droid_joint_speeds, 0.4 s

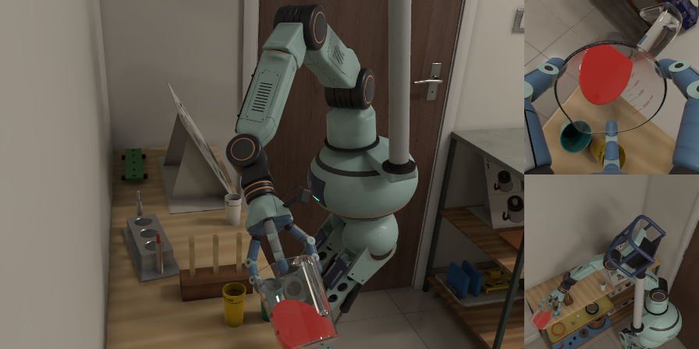R joints -48 45 85 78 35 -34, 332 626 145, -14 78 -61, 97 23 7, 110, tips 0 -64 147, 54 32 147, -55 32 147. Torso joints 269. Base. Camera 576 1390 697, -22 -89 -41, -97 23 3

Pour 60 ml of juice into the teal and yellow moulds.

[0.03, 0.01, 0.03, 0.14, 0.07, -0.17, 0.32, 0.000, 0.000, 0.000, 0.002, -0.003, 0.000, 0.000, 0.000, 0.000, 0.000, 0.000, 0.000, 0.000]
